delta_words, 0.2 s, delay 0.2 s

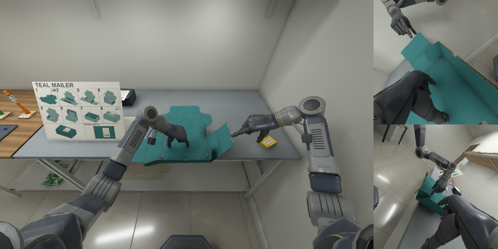R 255 467 381, -22 97 12, -97 -23 8, 72, tips 15 -12 123, 15 105 124, 6 44 74, -10 40 66, -21 39 59. L -38 572 419, 4 100 7, -100 4 2, 52, tips 16 1 125, 15 -89 127, 6 -44 74, -10 -40 66, -22 -39 60. Base. Camera 1395, 0 71 70, 100 0 0

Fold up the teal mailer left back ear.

R left 51 up 26 near 10 tipnear 4 ccw 2 tipright 8 open 1t500500500i500501500m500500500r500500500l500500500 L left 64 up 21 away 37 tipaway 3 ccw 10 tipright 11 close 24t500480487i501513487m500500499r500500499l501501500 B500500500
